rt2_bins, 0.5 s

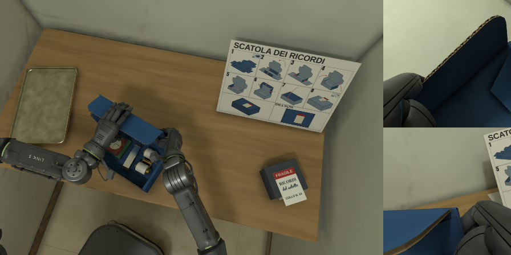R 626 -6 959, 6 82 -57, 100 -9 -3, 2, tips 11 24 104, 18 39 104, 3 39 105, -10 41 101, -23 40 92. L 599 90 996, 75 -3 -66, -66 3 -75, 81, tips 13 19 98, 17 -97 101, 3 -98 100, -11 -99 97, -25 -100 76. Base. Camera 446 -238 1769, 29 17 -94, 48 -88 -1

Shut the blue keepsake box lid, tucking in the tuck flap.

0 128 128 128 128 128 128 255 128 128 128 128 127 127 128 127 127 128 128 128 128 128 128 134 128 113 127 91 128 0 128 128 128 128 128 128 128 128 128 128 128 128 129 128 129 128 128 128
